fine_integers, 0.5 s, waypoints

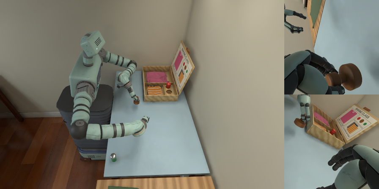R 451 -352 153, 3 22 -97, 50 84 21, 48, tips 13 9 105, 18 70 105, 3 69 105. L 402 -61 107, 50 16 -85, -29 96 1, 22, tips 13 -22 104, 18 -56 105, 3 -57 105. Base. Camera 409 -979 1042, 3 72 -70, 100 -2 2
45102,-35196,15310,-8058,-29905,-3490,4759,1278,928,10459,1785,6959,10524,314,6934,10543,40219,-6141,10663,-3788,25628,1154,2167,1280,-2235,10414,1830,-5604,10514,292,-5719,10453,0,0,0

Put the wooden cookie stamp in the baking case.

45119,-35175,15315,-8058,-29906,-3491,4798,1263,906,10457,1780,6971,10524,319,6915,10547,45260,-3092,14783,-3802,25620,1158,680,1376,-3476,10108,1764,-4730,10286,316,-5335,10346,9,2,1
